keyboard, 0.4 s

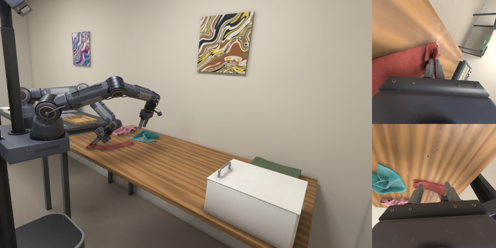R -276 359 1364, -33 94 10, -29 0 -96, 56. L -625 514 1391, -73 68 9, -67 -73 8, 4. Base. Camera 550, 2 23 97, 100 -8 0

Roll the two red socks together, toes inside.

L> d3 f1 s1 j2 z12
